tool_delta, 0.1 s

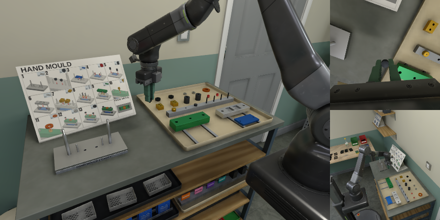R -54 350 742, 0 100 0, 55 0 83, 16. Base. Camera 499, 1 48 88, 100 -3 0

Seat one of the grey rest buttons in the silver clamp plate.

R515447493500501486484 B500500500
